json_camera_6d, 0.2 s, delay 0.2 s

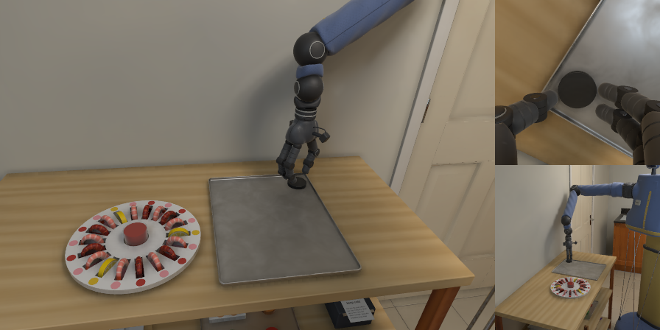R 156 20 1023, -4 87 49, -76 29 -58, 50, tips 0 -37 177, 15 36 178, -15 36 178. Base. Camera 567, 3 -87 -49
{"arm": {"position": [0.156, 0.020, 1.023], "rotation": [0.645, 0.394, -0.655, -0.763, 0.290, -0.577], "gripper": 0.050, "thumb": [0.000, -0.037, 0.177], "index": [0.015, 0.036, 0.178], "middle": [-0.015, 0.036, 0.178]}, "base": [0.000, 0.000, 0.000]}

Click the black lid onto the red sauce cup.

{"arm": {"position": [0.156, 0.028, 1.028], "rotation": [0.645, 0.394, -0.655, -0.764, 0.290, -0.577], "gripper": 0.040, "thumb": [0.000, -0.030, 0.176], "index": [0.015, 0.031, 0.177], "middle": [-0.015, 0.031, 0.177]}, "base": [0.000, 0.000, 0.000]}
